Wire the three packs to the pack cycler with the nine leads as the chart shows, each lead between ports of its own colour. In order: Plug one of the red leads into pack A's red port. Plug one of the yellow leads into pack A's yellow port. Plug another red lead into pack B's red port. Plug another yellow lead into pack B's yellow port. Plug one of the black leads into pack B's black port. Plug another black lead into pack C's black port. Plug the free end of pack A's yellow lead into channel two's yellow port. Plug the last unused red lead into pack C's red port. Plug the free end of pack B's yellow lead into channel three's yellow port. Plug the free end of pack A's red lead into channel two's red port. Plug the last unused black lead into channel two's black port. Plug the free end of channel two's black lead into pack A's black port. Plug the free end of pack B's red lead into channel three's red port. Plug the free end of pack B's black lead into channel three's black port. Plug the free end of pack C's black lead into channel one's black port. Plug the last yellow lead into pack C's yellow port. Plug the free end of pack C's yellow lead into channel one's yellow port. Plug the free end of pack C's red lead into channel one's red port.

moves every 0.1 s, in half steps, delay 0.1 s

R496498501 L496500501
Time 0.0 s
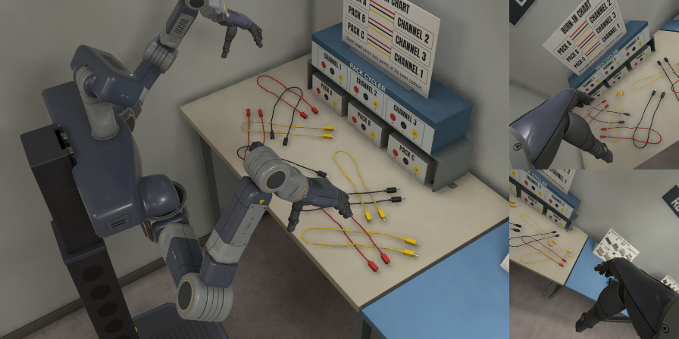C543 R518744471500600500590500544096t515488623i521606624m504606625r487607622l472604602e459753429 L475748647500600500410500456096t515512623i521394624m504394625r487393622l472396602e409757659

Rm500498500
Ri498500500m500481499r500489501l500498501
Ri496500500m500456485r500458494l502476507 L498498498
Ri495500500m502445462r502437467l506446496
Rm502459456r503450448l507439468
Ri498500500m502483469r502477457l505462455
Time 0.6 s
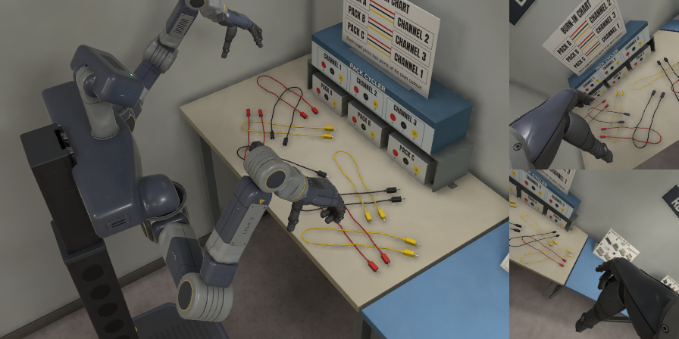C543 R518744471500600500590500544076t515488623i517605624m505552599r488550602l476562605e459753429 L475748647500600500410500456096t515512623i521394624m504394625r487393622l472396602e409757659

Rl501489465
Rm500499494l500500486
Rm500500496r500500498l500502495
Rm500500497r500500498l500501497 Lm500502500
Rr500500498 Li498500500m500519499r500511501l500502501
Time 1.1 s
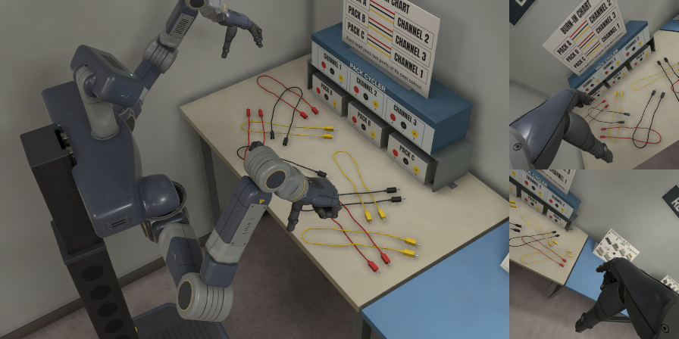C543 R518743471500600500590500544072t515488623i515605624m506544575r490539570l478539562e459753429 L475748647500600500410500456096t515512623i521394624m504394625r487393622l472396602e409757659

Rr500500498 Li496500500m500544485r500542494l502524507
Rl501500499 Li495500500m501555462r502563467l506554496
Lm502541456r503551448l507561468
Rr500501499 Li498500500m502517469r502523457l505538455
Lm501504488l501510466
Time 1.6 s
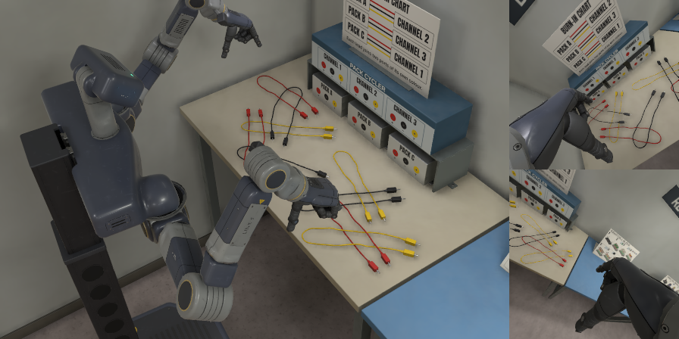C543 R518744471500600500590500544072t515488623i515605624m506544575r490539567l479539560e459753429 L475748647500600500410500456071t515512623i516396624m506456581r490461575l479462577e409757659

Rr500501499 Lm500501494l500499484
Lm500500496r500500498
R498494498 L496494501r500499496l501500496
R498480498e502482502 L496480501e500482500
R496464501e502464502 L498464500m500500499r500500498e502466500
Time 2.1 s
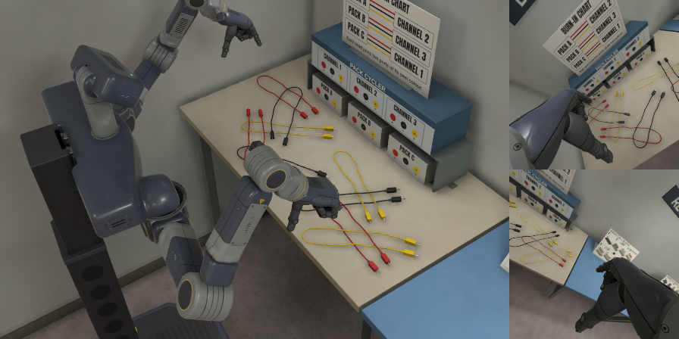C543 R518742471500600500590500544072t515488623i515605624m506544575r490540566l479539560e459751429 L475746647500600500410500456072t515512623i515394624m506456575r490460567l479461560e409755659

R496452501e502454502 L498452500r500500499e502456500
R496448501e503450503 L496448501e502452498
R498456500e502458502 L496458499e502460500
R498462500e502462500 L498462498e500464500
R498466500e500466498 L498466500e498466502
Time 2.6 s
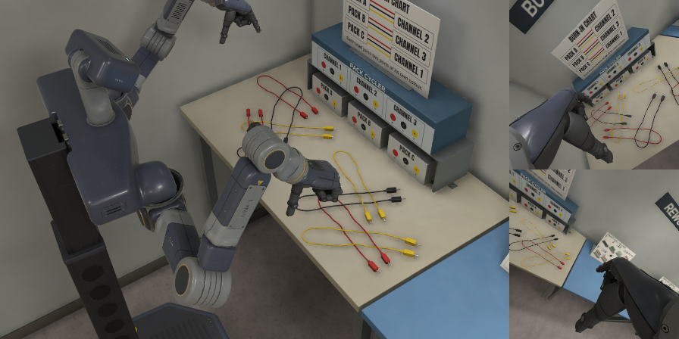C543 R518730471500600500590500544072t515488623i515605624m506544575r490540566l479539560e459741429 L475735647500600500410500456072t515512623i515394624m506456574r490460567l479461559e410745659

R496480499e499478496 L496480501e497480503
R496494499
hold
hold
hold
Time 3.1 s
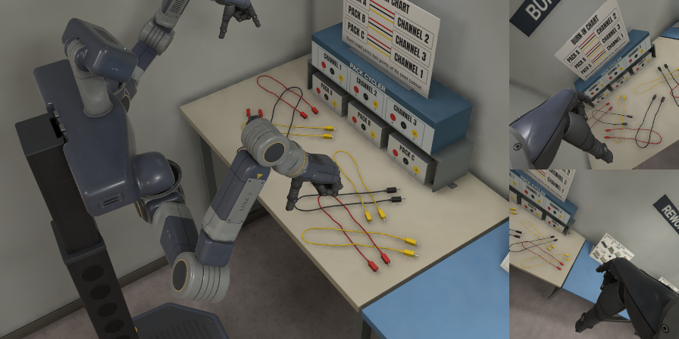C543 R518727471500600500590500544072t515488623i515605624m506544575r490540566l479539560e459736428 L475731647500600500410500456072t515512623i515394624m506456574r490460567l479461559e409741659

R496500501t500501500i500499500 L498502500t500499500i500501500
R494510508507506503500t500509502i500491502 L495522505497502495500t500491502i500509502e477514509
R494522518513516505500t500512501i500488501 L494550512492504492500t500488501i500512501e445532521
R493538530519526512500t500515501i500485501 L492584520485506487500t500485501i500515501e418558527
R489550540526532515500t500511500i500488500 L492608527478508485500t500489500i500512500e416596519
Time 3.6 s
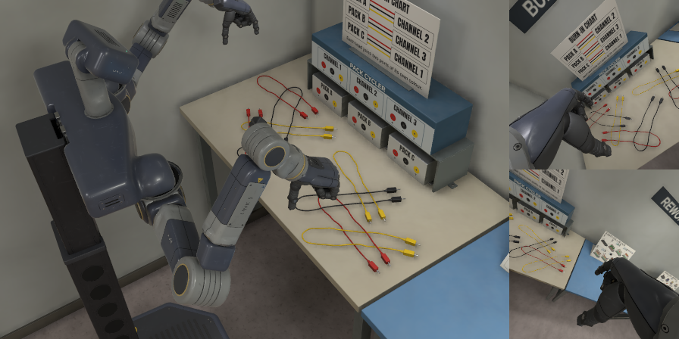C543 R517731474497600507593500537056t515498625i516594625m506544575r490540566l479539560e458739428 L475739649504600496409502458056t515502625i516405625m506456574r490460566l479461559e403744662

R487558544528536516500t500511500i500488500 L492620528476508485500t500489500i500512500e433624501
R489562543529538518500t500512500i500488500 L494622528478508486500t500488500i500512500e447628485
R490566545531538520500t500512500i500488500 L495622524481508488500t500488500i500512500e453620472
R488572546531538520500t500510500i500488500 L495622524479506490500t500490500i500512500e466620459
R485574551529536520500t500509500i500490500 L495620524480506492500t500491500i500510500
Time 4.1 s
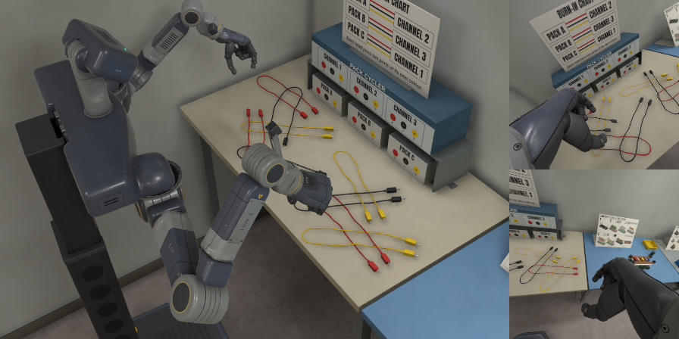C543 R515748488488592537599511504028t515516625i516575626m506544575r490540566l479539560e456752426 L475773655515596475407505464029t515484625i516425626m506456574r490460566l479461559e385775661

R484580557527536520500t500509500i500495500 L494622526480506492500t500491500i500505500
R485582559527538520500t500502499i500496499e492554508 L494622526480506494500t500498499i500504499
R485582559528538522500t501514496i502483495m500500498r500500498l500500498e490554509 L496622526479508497500t501486496i502517495m500500498r500499498l500500499
R482582557528538522500t500503499i500496499m500500499r500500499l500499500e491558512 L496622526479508497500t500497499i500504499m500500501r500500499l500500501
R483582559526538523500t501515497i501489497m500500498r500500498l500500499e493560516 L498616525479506497500t501485497i501511497m500500498r500500498l500500499
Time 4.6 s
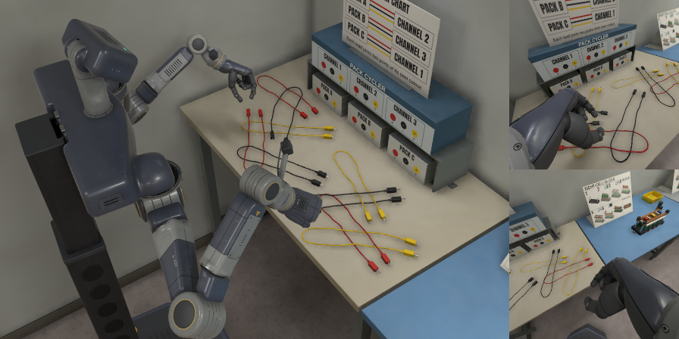C543 R511770505489576564591534476007t516529623i517559623m506544573r490540565l479539559e453768428 L474807662517587454405503469007t516471623i517441623m506456573r490460566l479461559e380799647

R485582559526538523500t499496502i498509503m500500501r500500501l500500501e495560522 L498592519483504498500t499504502i498491503m500500501r500500501l500500501
R484582557524538523500t500503500i500499500m500499500r500500499l500501500 L497562513488504501500t500497500i500502500m500500499r500500499l500500499
R482580555524538525500t499492502i498509502m500500502r500500501l500500501 L495530507t499508502i498491502m500500502r500500501l500500501
R481576553524536525500i499505501m500500501 L498508500i499495501m500500501
R483574553522536526500
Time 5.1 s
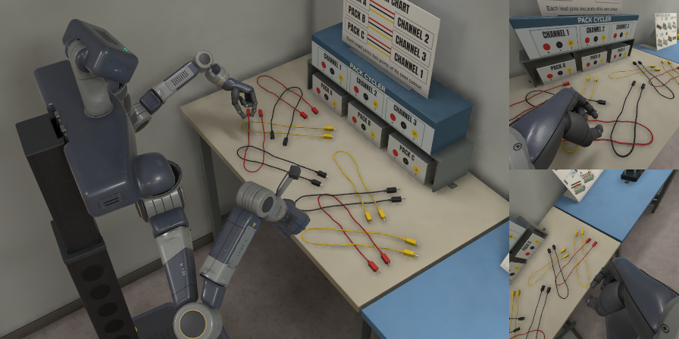C543 R508793522501556583568561458008t515530624i516563625m506543574r490540565l478539559e451786434 L474825665516581443404500473008t515470624i515437625m506456574r490460565l478461559e381804643

R485570551522536524500e485558542
R487554540517528519500e485544532 L498498500
R490536527511520514500e491530525
R494520512e497516515
R496506501500502502500e501504506
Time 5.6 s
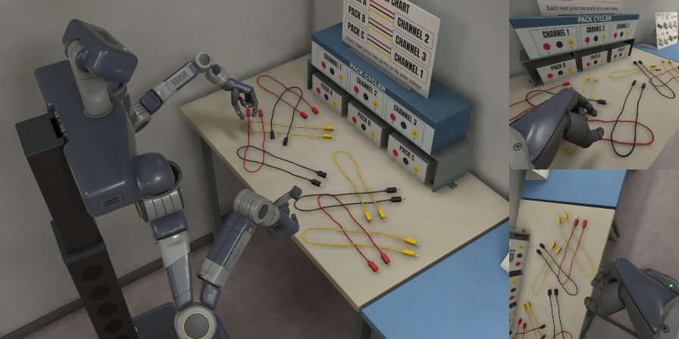C543 R505807534514543589544578455013t515527624i515566625m506544575r490540566l478539560e447801444 L474825665516581444404500473013t515473624i515434625m506456574r490460566l478461560e381804643

Re504498501
hold
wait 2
L498496498
hold
R497498497
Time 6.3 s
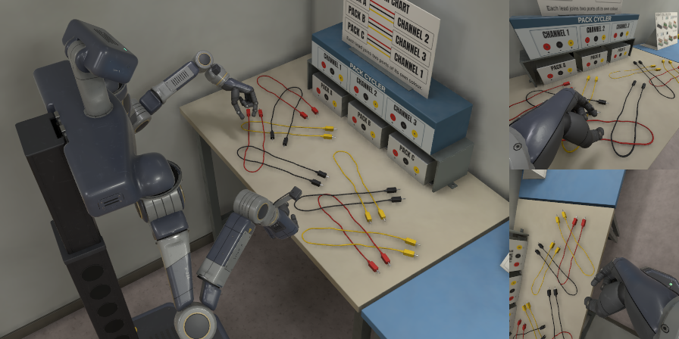C543 R505808533514543589544578455013t515527624i515566625m506544575r490540566l478539560e447802444 L474825665516581444404500473013t515473624i515434625m506456574r490460566l478461560e381804643

hold
hold
hold
B502500501
B510499502
B520499504
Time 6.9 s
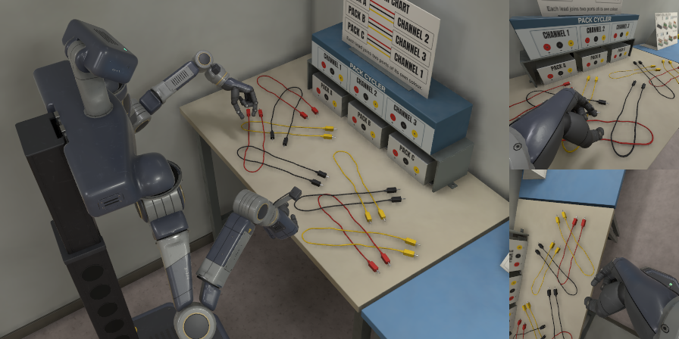C543 R505807533514543589544578455013t515527624i515566625m506544575r490540566l478539560e447802444 L474825665516581444404500472013t515473624i515434625m506456574r490460566l478461560e381804643

B530499507
B539498509
B546497510
B550497512
B553498513
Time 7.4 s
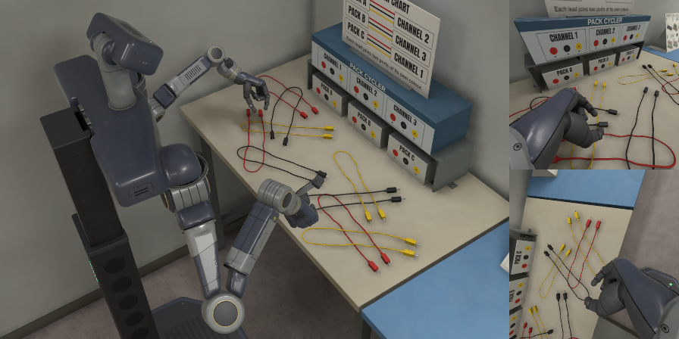C543 R521807544512543589545578456013t515527624i515566625m506544575r490540566l478539560e466801453 L486825675518581444405500470013t515473624i515434625m506456574r490460566l478461560e395804650

L497498497500500498500 B554498512
L496498499 B553497512
B549497511
B544498510
B536499508
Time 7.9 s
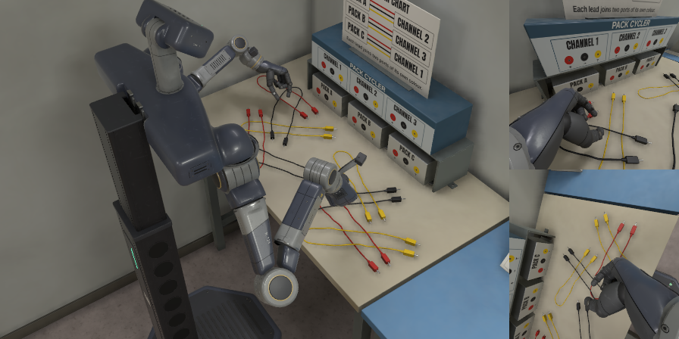C543 R550808564507544590547578458013t515527624i515566625m506544575r490540566l478539560e500801472 L508825693521581445406500465013t515473624i515434625m506456574r490460566l478461560e419804664

B527499507
B518499504
hold
hold
hold
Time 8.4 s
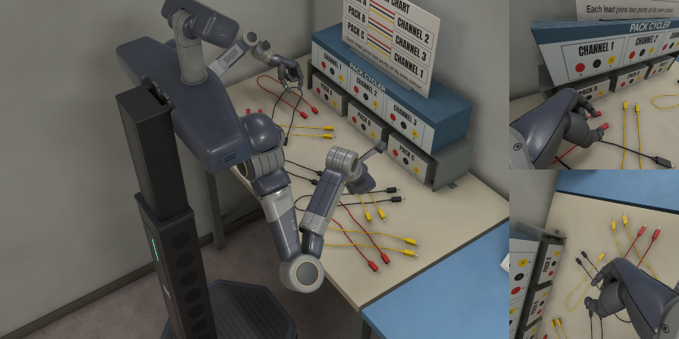C543 R559808571505544590548578459013t515527624i515566625m506544575r490540566l478539560e509802476 L515825700522581445407500463013t515473624i515434625m506456574r490460566l478461560e425804667

hold
hold
hold
hold
hold
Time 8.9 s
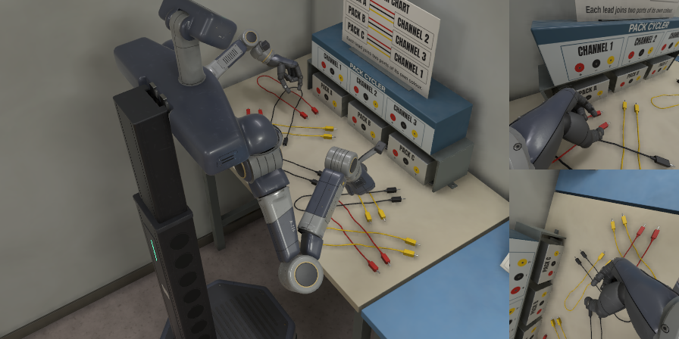C543 R559808571506543590548578459013t515527624i515566625m506544575r490540566l478539560e509801477 L515825699522581445407500463013t515473624i515434625m506456574r490460566l478461560e425804668

hold
hold
L518510506
L540526513
L555540524500502502500
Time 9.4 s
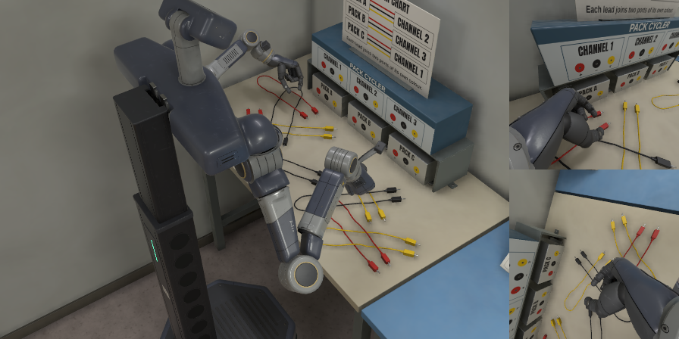C543 R558807571506543590548578459013t515527624i515566625m506544575r490540566l478539560e509801476 L516826700522581445407501463013t515473624i515434625m506456574r490460566l478461560e426804668

L559550534
L543550527
L522544515
L508528506502498498500
L502512500
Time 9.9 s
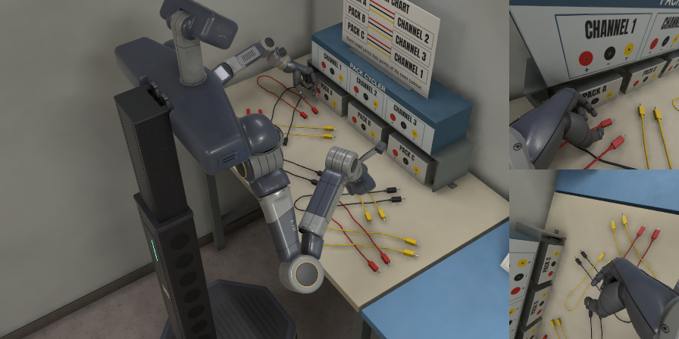C543 R559808571506543590548578459013t515527624i515566625m506544575r490540566l478539560e509801476 L529839706520581445406499465013t515473624i515434625m506456574r490460566l478461560e439799672

L500504498
hold
hold
hold
hold
L504506489500496500500
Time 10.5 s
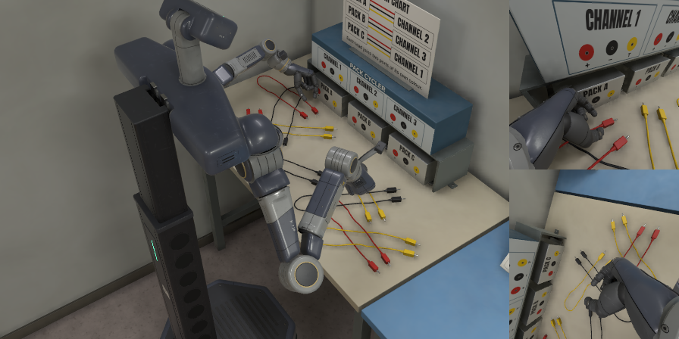C543 R559807571506543590548578459013t515527624i515566625m506544575r490540566l478539560e509802476 L529841707521581445407500464013t515473624i515434625m506456574r490460566l478461560e440799672

L510514481500492500500
L515520476500492500500
L517522474500492500500
L514524478500494500500
L507526486e501506494
